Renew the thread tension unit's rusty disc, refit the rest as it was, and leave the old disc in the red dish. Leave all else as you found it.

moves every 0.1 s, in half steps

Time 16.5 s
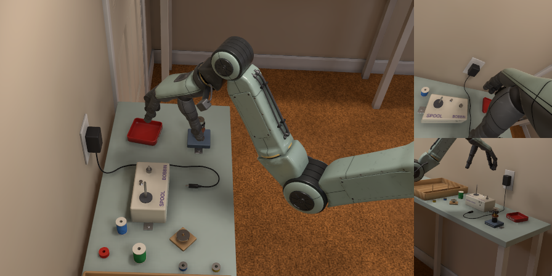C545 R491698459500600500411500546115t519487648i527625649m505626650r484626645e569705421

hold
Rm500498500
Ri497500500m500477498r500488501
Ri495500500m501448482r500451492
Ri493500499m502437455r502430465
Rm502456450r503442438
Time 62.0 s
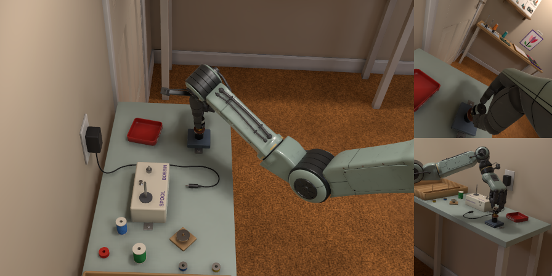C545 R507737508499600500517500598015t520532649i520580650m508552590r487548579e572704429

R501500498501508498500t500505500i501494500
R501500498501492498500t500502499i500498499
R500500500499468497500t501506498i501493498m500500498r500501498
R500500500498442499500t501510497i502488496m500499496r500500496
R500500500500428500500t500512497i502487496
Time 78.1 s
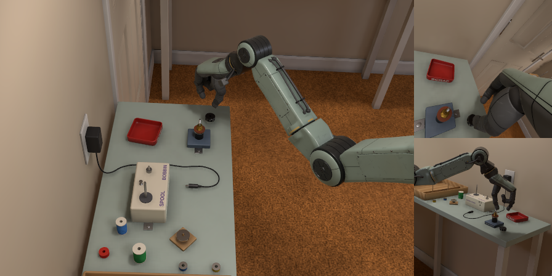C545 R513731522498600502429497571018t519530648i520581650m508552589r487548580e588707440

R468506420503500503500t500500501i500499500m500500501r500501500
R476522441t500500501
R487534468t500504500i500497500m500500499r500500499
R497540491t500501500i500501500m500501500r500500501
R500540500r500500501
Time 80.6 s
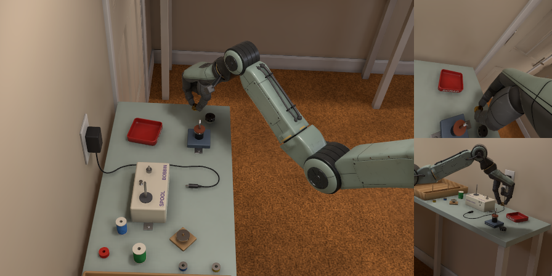C545 R503729517497600503429496571002t520541648i521571650m508553578r487550571e583705438

R460516569501500503500
R465530560
R473544550r500501498
R483566532
R490584516
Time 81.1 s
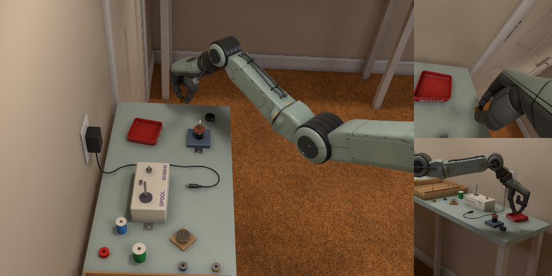C545 R494739532497600503429496570002t520541648i521571650m508554576r487551567e577693448

R496582505
R500566500
R501548498
R501532498t500504499i500496499
R500516500t500501500i500499500
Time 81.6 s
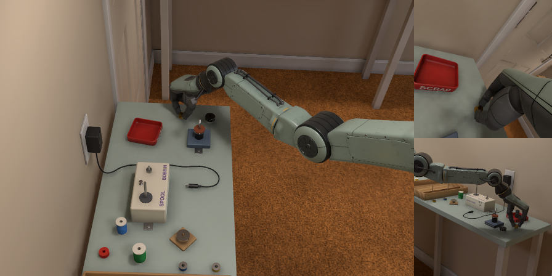C545 R494755532496600503429495570002t520541648i521571650m508554576r487551567e577692448

Rt500499500i500501500
hold
Rt500499500i500501500
Rt500499500
Rt500496500i499504500
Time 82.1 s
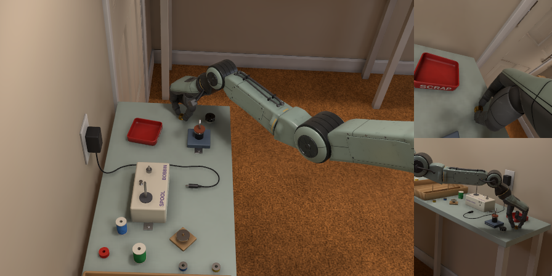C545 R494756532496600504429495570005t520539648i521573650m508554576r487551567e577693448

Rt500494500i499505500m500498504r500498505
Ri499505500m500497505r500498506
Rm500499508r500499506
R500494500m500500506r500499507
R500482500m500500504r500499506
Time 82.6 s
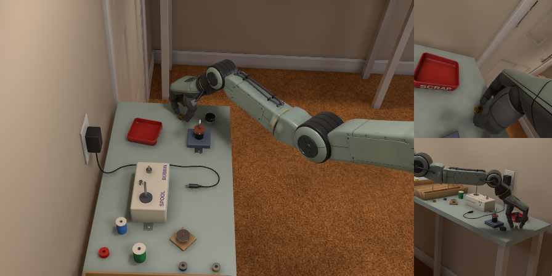C545 R494755532496600504429495570013t520534648i520579650m508552584r487549575e577693448

R500468500t500498500i500502500m500500503r500499505
R501448498t500494500i500505500m500500503
R501430496t500491500i499508500r500500501
R505416491m499501502
R511416480
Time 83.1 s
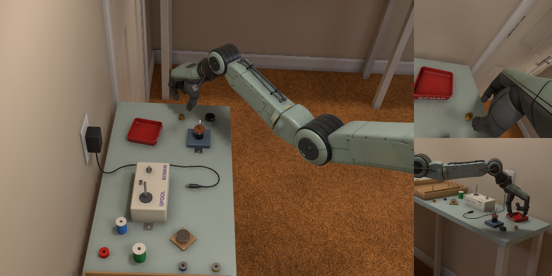C545 R494742532496600504429494571023t519527648i520586650m508551588r487548580e578694447

R522442461
R531466445
R539484433499500497500
R544494426
R540508431
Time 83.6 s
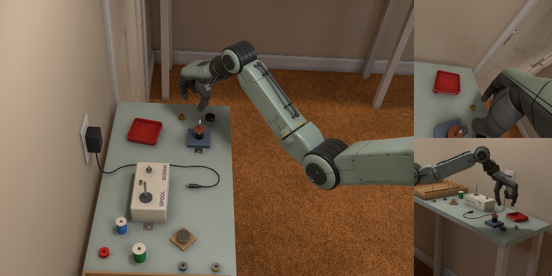C545 R503730516496600505429494571026t519525648i520588650m508552589r487548580e584707437

R531518447
R517532468
R506548487
R501554498
R500552500498500499500
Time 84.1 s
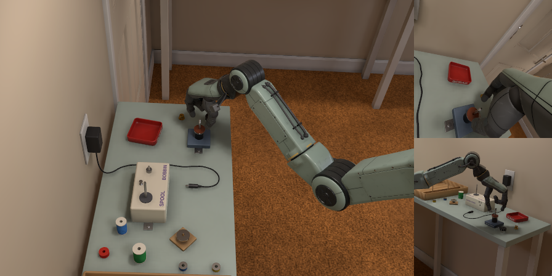C545 R508740508497600504429495571027t519525648i520588650m508552589r487548580e589714430

R500540500
R502530501t500501500i500498499
R500518500t500504501i500495500
R501510498t500508500i501492500
Rt500510500i501490500
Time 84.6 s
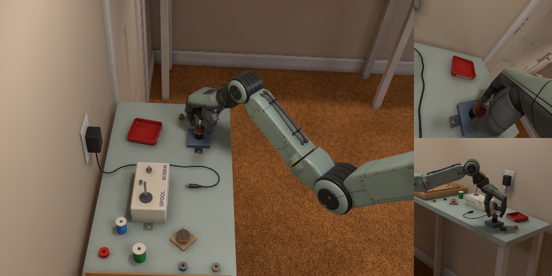C545 R508747509497600503429496571023t519527649i520585650m508552589r487548580e591716429

R500500500t500505500i500494500
Rt500500499i500499500
Rt500504499i500495499m500500499r500500498
Ri501494498m500500496r500500496
R500490500t501507499i501493498
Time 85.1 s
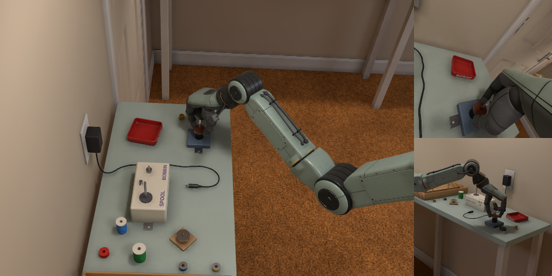C545 R508747509497600503429495571016t519531649i520579650m508552588r487548578e591716429

R500474500m500500496r500500496
R500456500m500500496r500500497
R501444498m500500496r500500497
R500440500m500500496r500501497
R500446500
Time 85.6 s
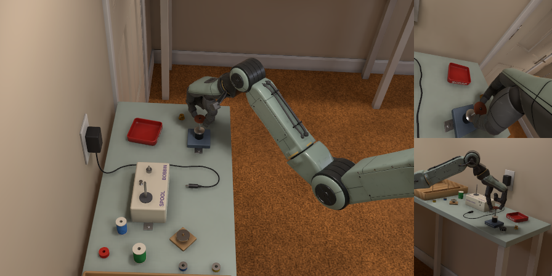C545 R508735509496600503429495571015t520531649i521579650m508552581r487549572e588713431

R485460501
R463472502500498500500t500506499m500501499r500501499
R437484504502498501500
R415494507503500503500
R403500507504500506500
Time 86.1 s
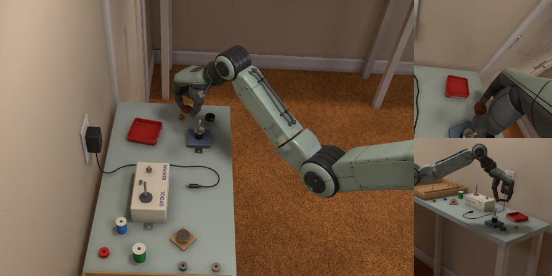C545 R495728510496600504429494570016t520531649i521579650m508553579r487550570e580706435

R400502509504498506500
R404508508506498506500
R410518505506498506500
R429538505
R454560504503500503500
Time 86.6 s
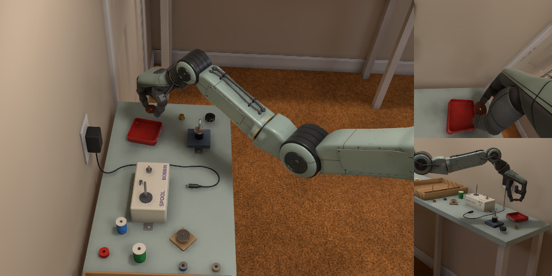C545 R472732511493599507428490569016t520531649i521579650m508553579r487550570e566692437

R480568502
R494558500
R500540500
hold
hold
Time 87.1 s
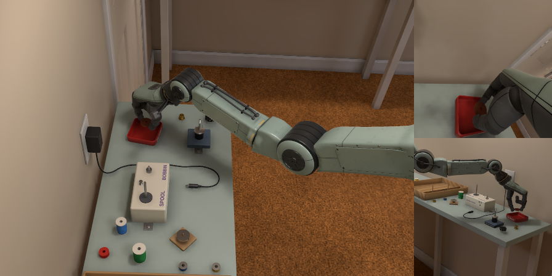C545 R468746512492599508428488569016t520531649i521579650m508553579r487550570e565691437

R500500500
hold
R499510502
R497530503
R499540504
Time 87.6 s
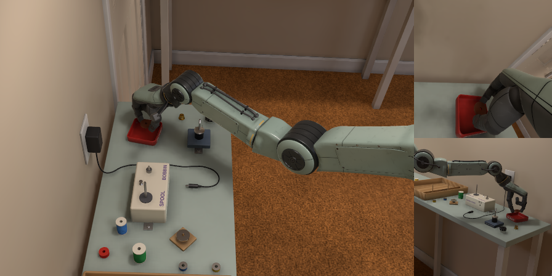C545 R467749512491599508428488569016t520531649i521579650m508553579r487550570e565690437

R499538502
R499526502t500503499i500497499
R500512500t500501500i500499500
Rt500499500i500501500
R500498500
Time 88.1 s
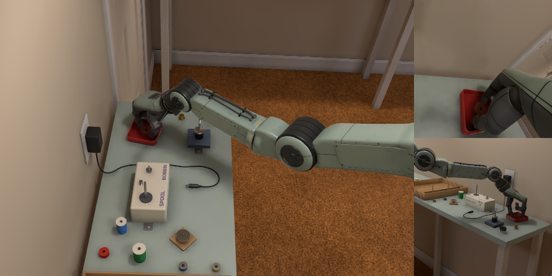C545 R467755513491599508428488569017t519531649i520580650m508553579r487550570e564689438

R500498500t500499500i500501500
Rt500499500i500501500
R501498498t500496500i499504500
hold
Rt500498500m500500502r500499504
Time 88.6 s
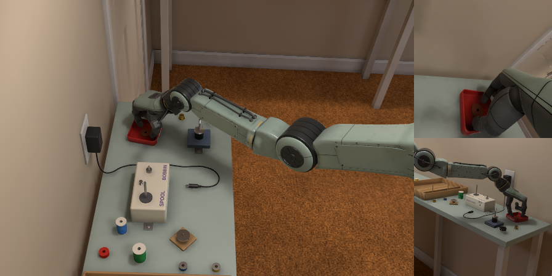C545 R467754512491599508428488569022t519528649i520583650m508553579r487550570e564689438

Ri500501500m500501504r500499506
Rm500501504r500499506
R500492500m500501504r500499504
R500478500r500500503
R500460500t500497500i499503500m500500503r500500502
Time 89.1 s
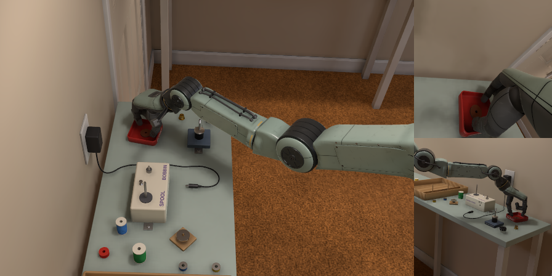C545 R467752512491599508428488569024t519527649i520585650m508554584r487548578e565690438

R500440500
R502422494i500503500m500500502r500500501
R506410483i500501500m500500502
R513422462
R521452437499504497500m500499502
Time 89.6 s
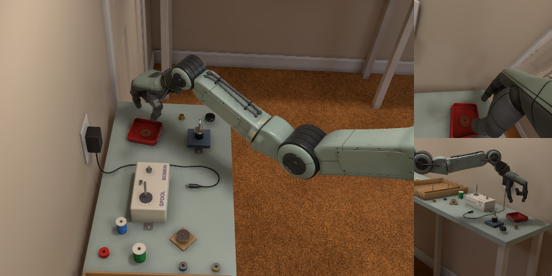C545 R469732508491599509428487569029t519524649i520589650m508554587r487549580e566694435

R527480420497506497500
R531492409497506497500
R533500403497506497500m500499501
R534502400497506497500
R534502398497506497500
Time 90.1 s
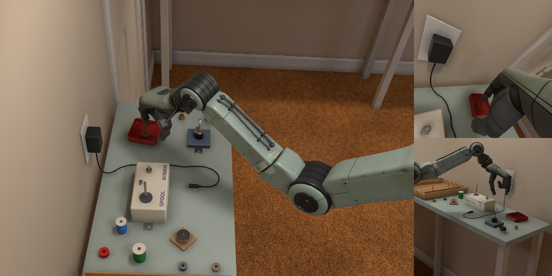C545 R477728484492599508432489573028t519524649i520589650m508552589r487549580e573709420

R534502398497506497500
R534504400497506497500
R534504400497506497500
R534502400496506494500
R534502400496506494500
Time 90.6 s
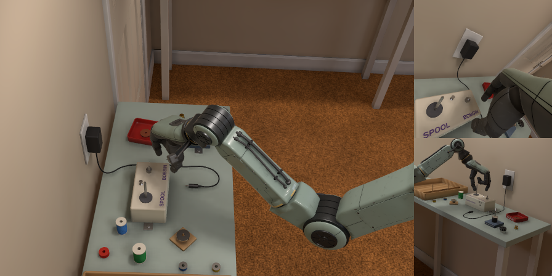C545 R487729456494600506436492577028t519524649i520589650m508552590r487549580e581719405

R533502397497506497500
R533502397497506497500
R534504400497506497500
R533516403497506497500
R529532413497506497500
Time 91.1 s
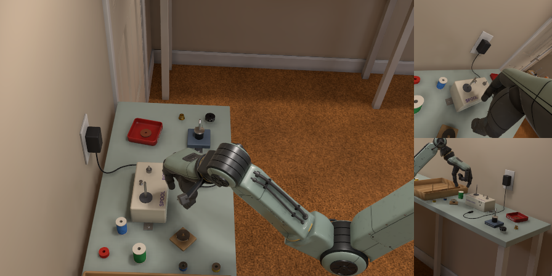C545 R496730429496600505441494580028t519524649i520589650m508552590r487549580e588725393

R519558439497504497500
R511576468
R504572489
R501552498
R500526500
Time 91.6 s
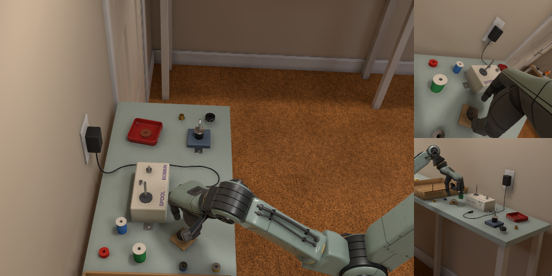C545 R499746420497600504442496582028t519524649i520589650m508552590r487549580e598729388

R500508500
hold
hold
R499514497t500501500i500499500
R498528493t500505499i500495499m500500499r500500499
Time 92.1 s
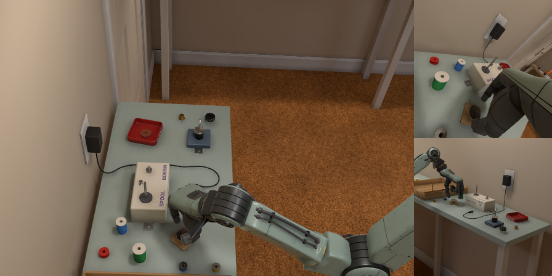C545 R499748420497600503442496582028t519524649i520588650m508552590r487549580e599730388

R497532495t500502500i500498500m500501500r500499500
R501524498t500503500i500497500r500500499
R502514501t500499500i500500501m500500501r500500501
R500506500t500503500i500496500
Rt500506500i500494500
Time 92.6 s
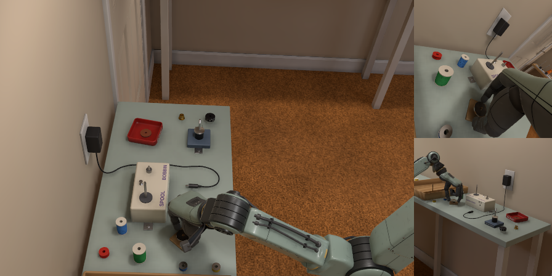C545 R499754419497600503442496582021t519528649i520584650m508552590r487548580e601730388

R500500500t500510500i501493500
Rt500504500i501494500
Rt500500499i500497499
R500498500t501503499i501493498m500500498r500500498
R500486500t501509498i501490497m500499496r500500496
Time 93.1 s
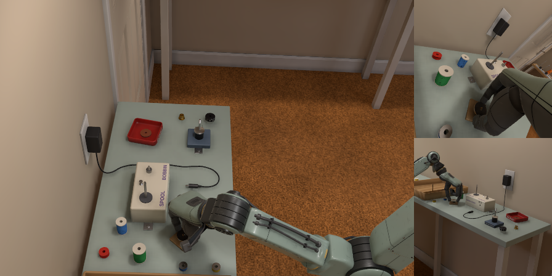C545 R499753419497600503442496582016t520531649i520579650m508552589r487548579e601730388

R500470500t501510498
R500450500m500500496r500500496
R499432502m500500496r500500497
R501416511m500500496r500500497
R504412527m500500496r500500497
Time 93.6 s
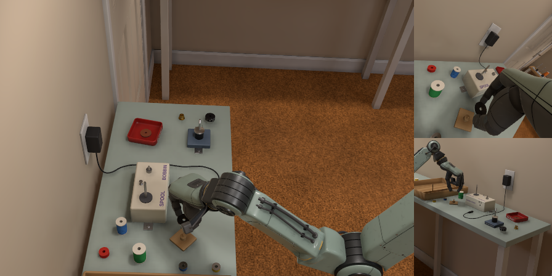C545 R499738420497600504442495582015t520532648i520579650m508552583r487548574e595728389

R506434557501498498500
R509464587501494498500m500500496r500501497
R510486601500494500500
R511496605500494500500t500510498m500501497r500501497
R512500603500494500500
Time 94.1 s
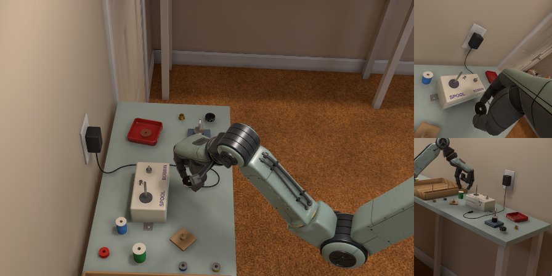C545 R502729446498600503438496578015t520532648i520579650m508552577r487550569e589725399

R510500602500494500500m500502499r500501498
R510500602502494501500
R512500603502496501500m500501499r500502499
R512500603502496501500
R512498603501494503500
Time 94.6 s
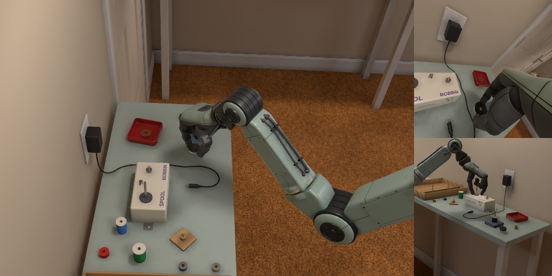C545 R504729474498600503434496575016t520532648i520579650m508554576r487552567e588721412

R512500603501494503500
R510500602502494501500
R510500602502496501500
R511502599502496501500
R510510584502496501500
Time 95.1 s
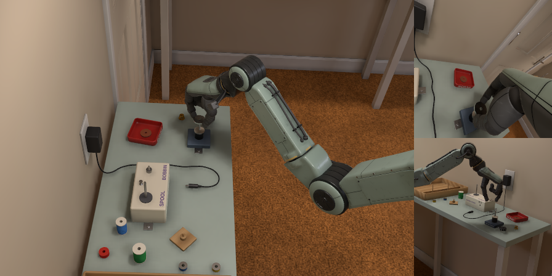C545 R507729502497600503430496571016t519532648i520579650m508554575r487552567e587715428

R506520563502496501500
R502530532
R499532508
R499520497
hold
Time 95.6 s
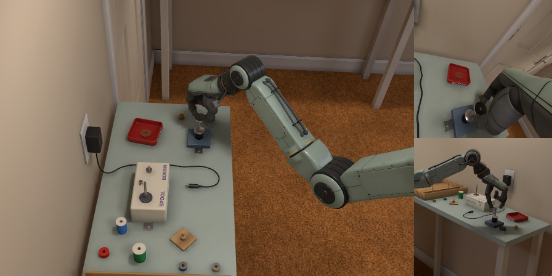C545 R508735508497600503429496570016t519532648i520579650m508554575r487552567e588713431

hold
hold
R498504499
R498506499
R500508500
R500506500
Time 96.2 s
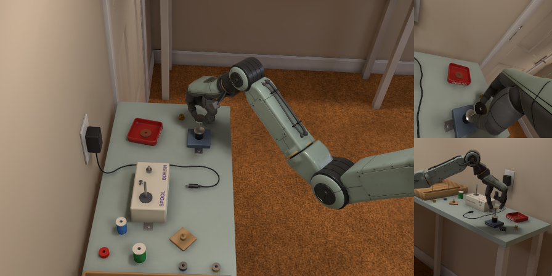C545 R508736508497600503429496570016t519532648i520579650m508554575r487552567e588714431

R500508500
R500510500
R500518500
R500524500
R500530500
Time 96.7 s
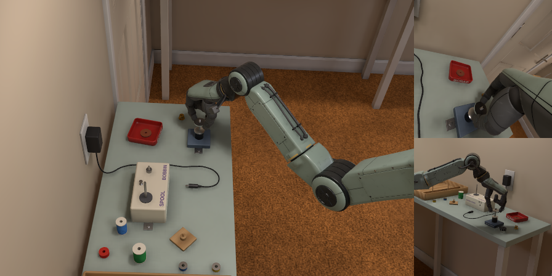C545 R508741508497600503429496570016t519532648i520579650m508554575r487552567e589714430

R500530500
R500526500
R500518500t501507499i501494499
R500512500t500502500i500498500
Rt500499500i500501500
